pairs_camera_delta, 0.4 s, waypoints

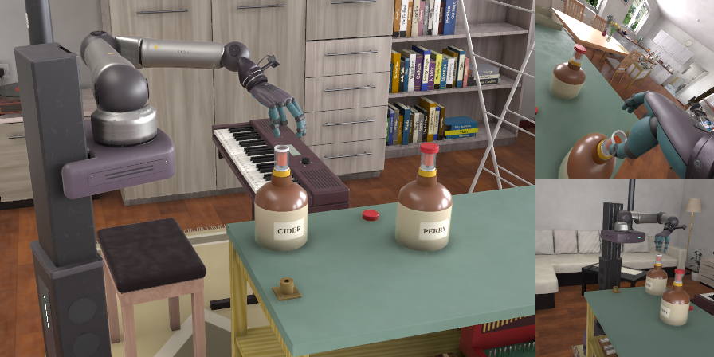R 52 -117 1913, 23 94 24, 68 3 -74, 71, tips 15 4 125, 24 89 126, 6 91 125, -10 40 66, -21 39 60. Base. Camera 927, 0 -92 -38

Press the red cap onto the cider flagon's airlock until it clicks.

position x=+88 y=-18 z=+42 rotation rx=+1.2 ry=-5.3 rz=+0.7 grip=-14 thumb thumb_x=+0 thumb_y=+11 thumb_z=+0 index index_x=+0 index_y=-6 index_z=+0 middle middle_x=+0 middle_y=-9 middle_z=+0 ring ring_x=+0 ring_y=+0 ring_z=-1 little little_x=+0 little_y=+1 little_z=-1 | base forward=+0 left=+0 turn_left=+0.0
